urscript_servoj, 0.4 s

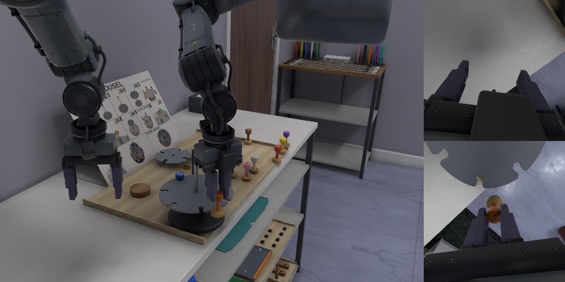R joints 70 -10 -117 101 -72 -24 63, 203 74 970, 0 0 -100, -65 -76 1, 22. L joints 87 36 -122 103 -58 -9 88, 427 208 1001, 0 0 -100, -92 -40 -1, 82. Torso joints 630. Base. Camera -46 821 1420, 31 -87 -38, -94 -34 0
servoj([1.2152, -0.1804, -2.0368, 1.7666, -1.2493, -0.4139, 1.0935]) # right
rq_move(195) # right
servoj([1.5202, 0.6349, -2.1231, 1.7912, -1.0072, -0.1656, 1.5359]) # left
rq_move(33) # left
set_torso([0.630])
set_base([0.000, 0.000, 0.0000])

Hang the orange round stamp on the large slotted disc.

servoj([1.1786, -0.1922, -2.0430, 1.6055, -1.1918, -0.3969, 0.9449]) # right
rq_move(252) # right
servoj([1.5204, 0.6359, -2.1230, 1.7921, -1.0067, -0.1655, 1.5354]) # left
